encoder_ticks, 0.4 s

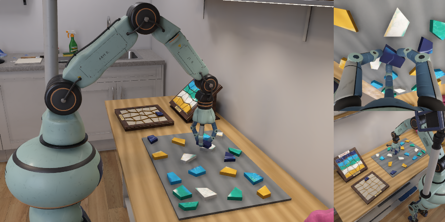R joints -1 38 98 -1 39 63, 518 5 76, 0 -1 -100, 48 -88 1, 38, tips 0 -26 146, 24 14 146, -24 13 147. Torso joints 312. Base. Camera 48 -1074 654, 26 90 -36, 96 -27 1
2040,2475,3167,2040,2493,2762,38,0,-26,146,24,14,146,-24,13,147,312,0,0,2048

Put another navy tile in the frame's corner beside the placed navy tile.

1952,2462,3190,2014,2480,2575,23,0,-23,145,16,11,144,-16,10,144,312,0,0,2048
